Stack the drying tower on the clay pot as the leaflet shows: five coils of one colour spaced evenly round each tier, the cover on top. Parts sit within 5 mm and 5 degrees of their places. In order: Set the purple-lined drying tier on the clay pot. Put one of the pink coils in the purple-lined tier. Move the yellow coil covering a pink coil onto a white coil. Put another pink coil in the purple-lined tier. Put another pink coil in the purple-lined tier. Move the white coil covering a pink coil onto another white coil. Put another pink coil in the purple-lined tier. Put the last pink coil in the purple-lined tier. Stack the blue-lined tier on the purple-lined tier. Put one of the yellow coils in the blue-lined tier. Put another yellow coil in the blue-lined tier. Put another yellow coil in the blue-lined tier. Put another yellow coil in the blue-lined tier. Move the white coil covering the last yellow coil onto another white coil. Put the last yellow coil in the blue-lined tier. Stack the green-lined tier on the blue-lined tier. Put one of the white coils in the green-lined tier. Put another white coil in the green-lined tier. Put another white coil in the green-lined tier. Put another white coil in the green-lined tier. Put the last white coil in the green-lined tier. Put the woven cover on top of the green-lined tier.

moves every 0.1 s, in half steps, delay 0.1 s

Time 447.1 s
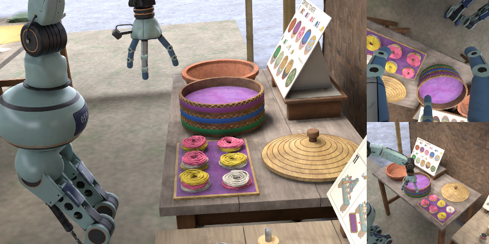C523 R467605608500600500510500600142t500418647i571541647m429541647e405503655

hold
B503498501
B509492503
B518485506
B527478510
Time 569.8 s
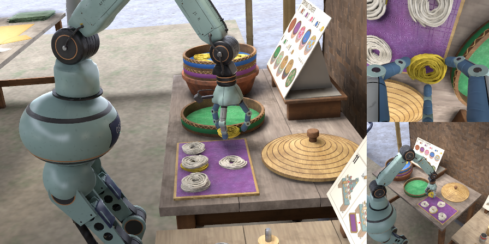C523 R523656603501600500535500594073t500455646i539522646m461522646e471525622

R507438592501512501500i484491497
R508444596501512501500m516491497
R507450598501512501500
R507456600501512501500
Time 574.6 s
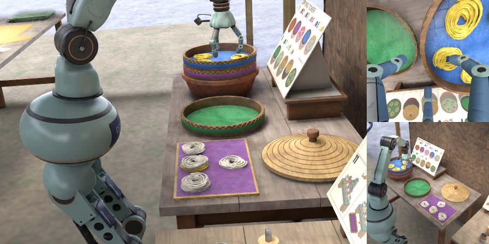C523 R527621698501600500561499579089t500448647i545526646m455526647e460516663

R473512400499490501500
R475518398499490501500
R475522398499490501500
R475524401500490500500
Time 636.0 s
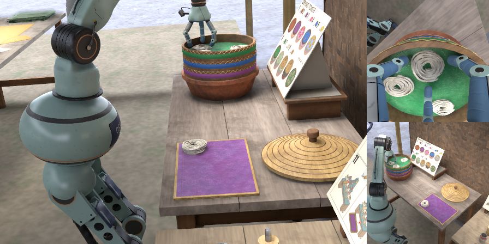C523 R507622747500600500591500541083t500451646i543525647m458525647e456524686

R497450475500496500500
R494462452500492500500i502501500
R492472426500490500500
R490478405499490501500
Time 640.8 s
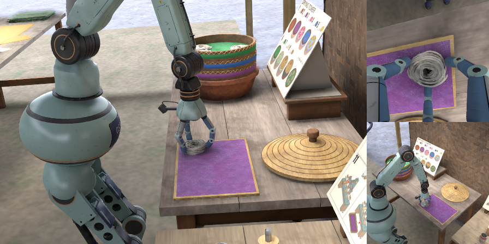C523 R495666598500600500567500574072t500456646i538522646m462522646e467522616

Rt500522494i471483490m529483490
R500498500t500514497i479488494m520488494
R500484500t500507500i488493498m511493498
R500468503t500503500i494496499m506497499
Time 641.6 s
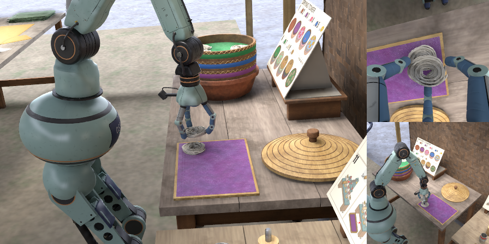C523 R496654603500600500567500574074t500455647i539522646m462522646e460516621

R525436582t500515497m519489495
R528442585t500513498i483490496m517490496
R530444586t500512498i484491497m515491497
R528446588t500510498i486492497m514492497
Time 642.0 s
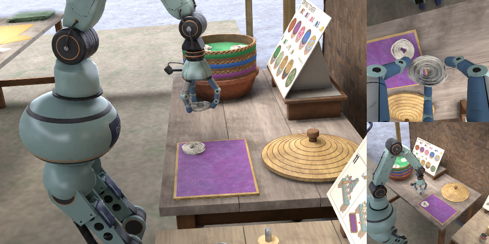C523 R502640620500600499567501574073t500456647i538522646m462522646e452508632

R530448589m513493497
R531452591i487493497
R531452593i486493497
R530454595i486492497m514492497
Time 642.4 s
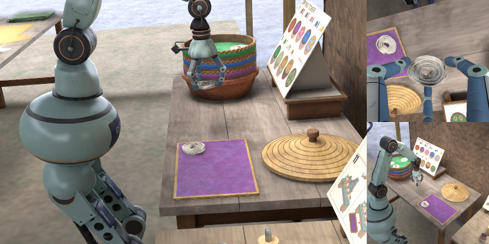C523 R508629640500600499567501574073t500455646i539522646m462522646e446505640

R530458592t500511498i485492497
R533460595
R533462595
R533464598
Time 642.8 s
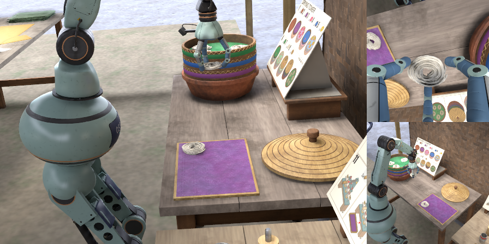C523 R515619661500600499567501574073t500455646i539522646m462522646e446504645

R531472599
R533476600
R531480602
R531486602
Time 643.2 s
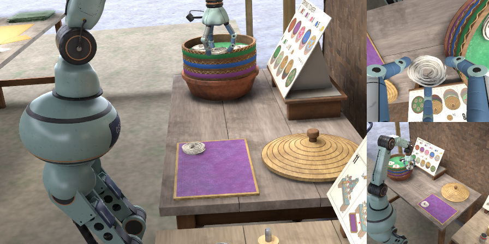C523 R521613683500600499567501574073t500455646i538522646m462522646e450507653

R533494600
R531500596
R527506586
R523508571
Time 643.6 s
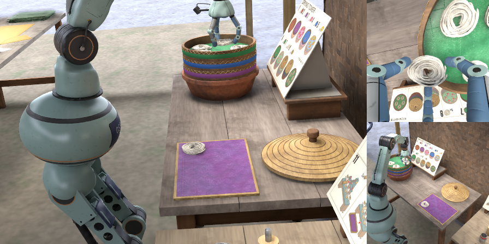C523 R528612704500600499567501574073t500455646i538522646m462522646e457514663

R517508551
R511506534
R506502517
hold
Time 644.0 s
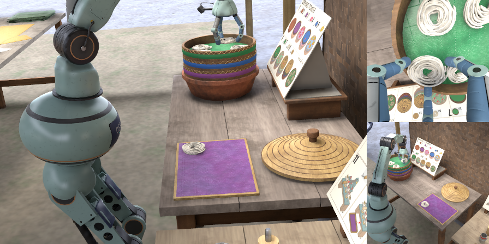C523 R531613714500600500567501574073t500455646i538522646m462522646e462520670

hold
hold
R499524499
R497546500
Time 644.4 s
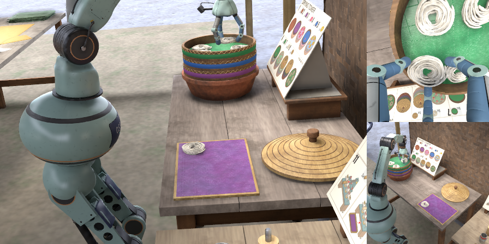C523 R531614715500600500567500574073t500455646i538522646m462522646e462520670

R500554500
R500548500
R500534500
R500518500t500508499i489494498m510494498
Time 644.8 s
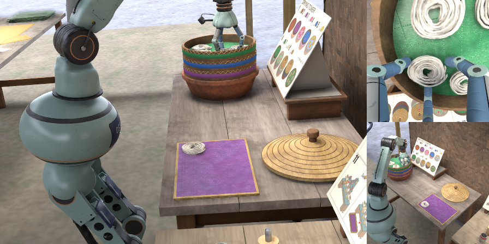C523 R531625715500600500567500574073t500455646i538522646m462522646e465523671

Rt500503500i496498500m504498500
Rt500499500i501501500m499501500
Rt500497500i503502500m498502500
Rt500496500i504502500m497502500
hold
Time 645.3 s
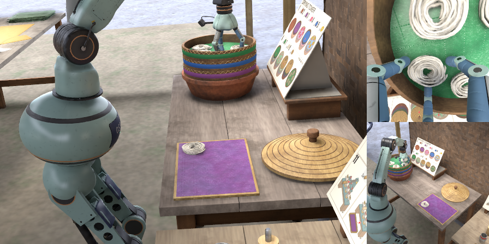C523 R531626715500600500567500574078t500453647i540523647m460524647e466524672

hold
hold
R500498500m499500500
R500486500
R500470500
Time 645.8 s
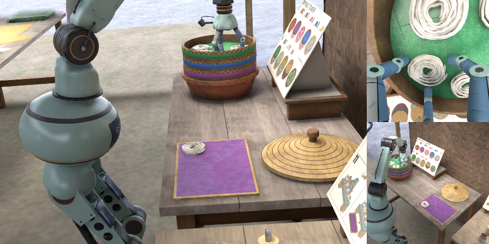C523 R531626715500600500567500574083t500450647i543525647m458525647e465524672

R499454499
R497446494500498500500t500497500i502502500m497501500
R493450479500496500500
R487464456500492500500i502501500
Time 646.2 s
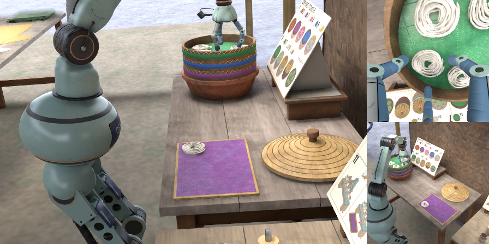C523 R530617714500600500567500575084t500450647i543525647m457525647e463521670

R479474431500488500500
R472486412500488500500
R467498402499488501500
R469510401499488501500
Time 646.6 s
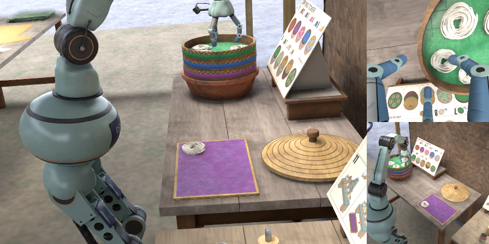C523 R526611700501600501561499579088t500448647i545526647m455526647e456513661

R470522400499488501500
R470530402499488501500
R469534404499488501500
R469538404499490499500
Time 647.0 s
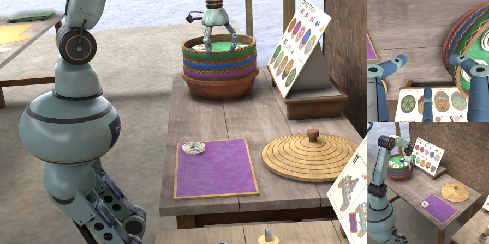C523 R520615678500600501553499585088t500448647i545526647m455526647e450507652

R472544407499490499500
R472546409499490501500
R472548412499490501500
R472548412497490500500
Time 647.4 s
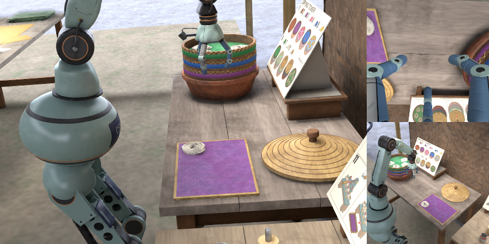C523 R513624658500600501546499589088t500448647i545526647m455526647e448505645

R470550408497490500500
R472552409499492499500
R473554411500492500500
R472554412499492501500
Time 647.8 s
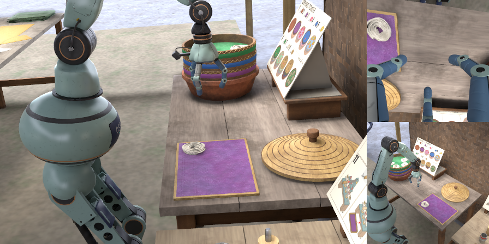C523 R507635638500600501539499592088t500448647i545526647m455526647e450507639

R472552412497492500500
R472554412497494500500
R473554411499494499500
R475550415499494499500
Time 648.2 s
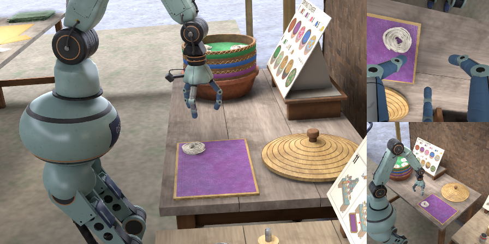C523 R501647618500600501534499594088t500448647i545526647m455526647e456511631

R477544426
R482536442
R486528455
R492518472
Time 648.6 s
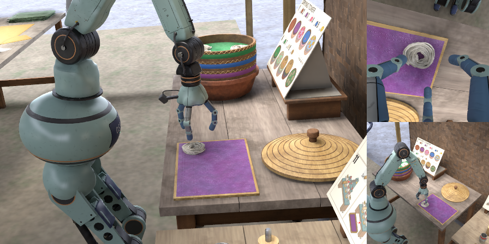C523 R496657602500600501531499595088t500448647i545526647m455526647e461516620

R496510487
hold
R499500499
hold
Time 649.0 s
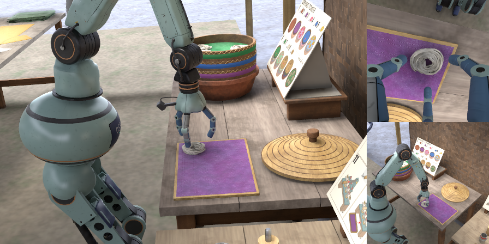C523 R495660598501600500531500595088t500448647i545526647m455526647e463518618

R500502500
R500514500
R500528500
R501534499
R500532500t500504500i496498500m504498500
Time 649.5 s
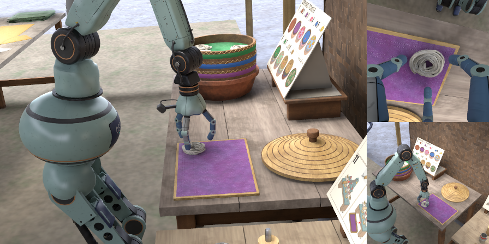C523 R495663598500600500531500595088t500448647i545526647m455526647e465520617

R500522500t500510499i488493499m512493499
R500514500t500504500i497498500m503498500
Rt500511499i486492498m514492498
Rt500499500i501501500m499501500
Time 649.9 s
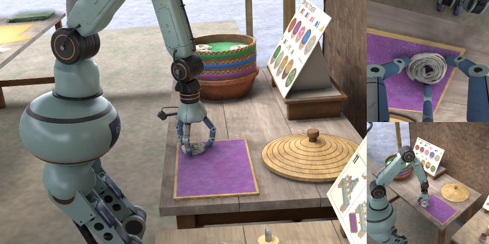C523 R495668598500600500531500595078t500453646i541523646m459523646e468524615

Rt500505499i493496499m507497499
Rt500518497i478487495m522488495
Rt500530492i464480487m536480487
Rt500531491i461478484m538478484
Rt500526493i467481488m532481488
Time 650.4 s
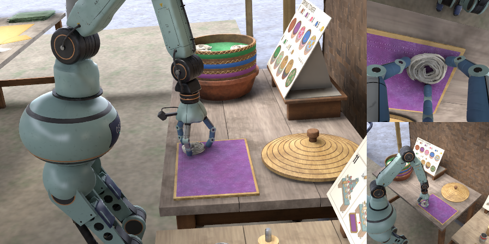C523 R495668598500600500531500595072t500456646i539522646m462522646e468524615

Rt500520495i473485492m525485492
R500500500t500515497i480489495m519488495
R500488500t500512498i484491497m514491497
R500470503t500509499i487492498m512492498
R503448514t500508499i489493498m510493498
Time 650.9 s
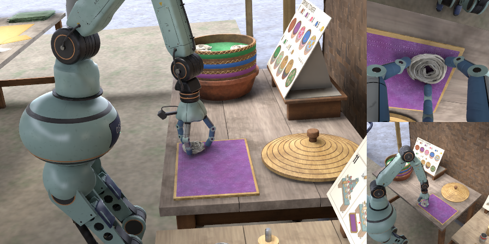C523 R495666598500600500532500595072t500456646i538522646m462522646e467523615

R506432528
R511426551i488493498m511493498
R517428574t500511498i486492497m513492497
R520434585t500512498i485492497m515492497
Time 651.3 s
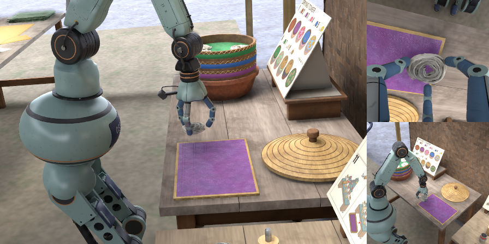C523 R497651607501600500532500595073t500455647i539522646m461522647e459514623

R521438586501500501500i484491497
R523440591
R521444592i485491497
R523446596t500511498i485492497m514492497
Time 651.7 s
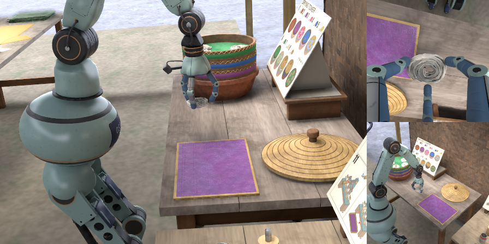C523 R501638626500600499532501595073t500455647i539522646m461522647e449507634

R524450595
R525452596
R523454596
R524456598
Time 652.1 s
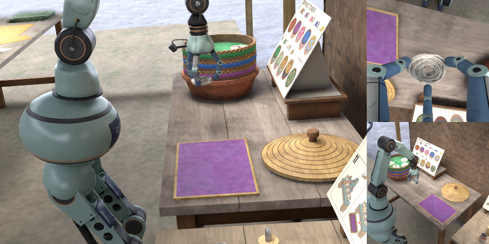C523 R506627647500600499532501595073t500455647i539522646m461522647e444503642

R525460599
R527462603
R527466603
R524470603
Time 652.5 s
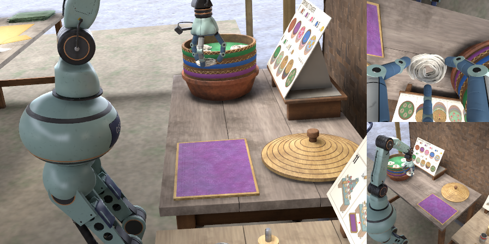C523 R511618669500600499532501595073t500455647i538522646m461522647e443503647

R525472605
R525476605
R527480606i486492497m513492497
R527484606
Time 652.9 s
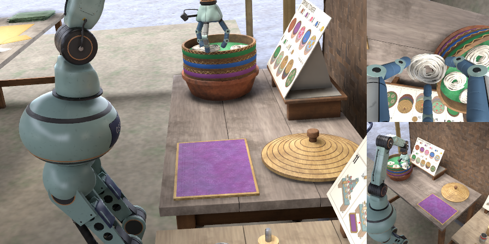C523 R516612692500600499532501595073t500455647i538522646m461522647e448507655

R525488605
R525494605
R525498607
R527502606
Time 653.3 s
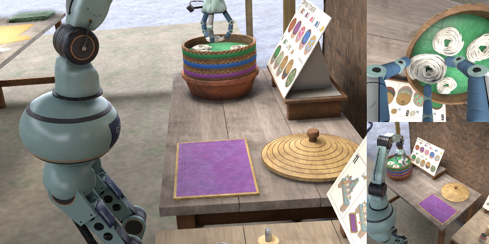C523 R522610715500600499531501595073t500455647i538522646m461522647e455514666

R527504606
R527508606
R524512603
R521514592
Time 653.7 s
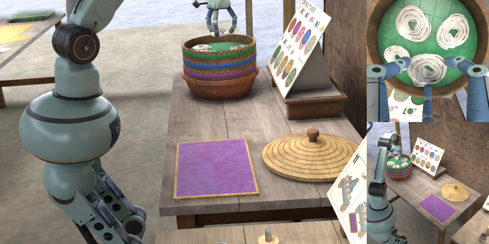C523 R527611738500600499531501595073t500455647i539522646m461522647e462526680

R518514578
R514510554
R510506535
R506502517i486491497m514492497
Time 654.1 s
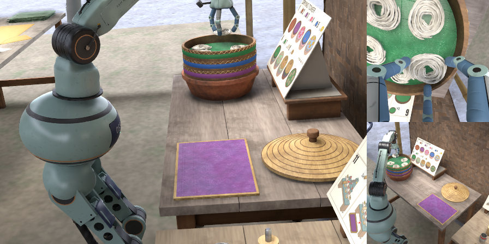C523 R530613753500600500531500595073t500455647i538522646m461522647e468541692

hold
hold
R500500500
R500504500
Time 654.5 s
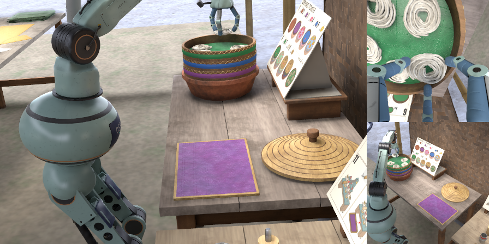C523 R531613754500600500531500595073t500455647i539522646m461522647e468544694

R501524501
R503544500
R503552500
R501548499
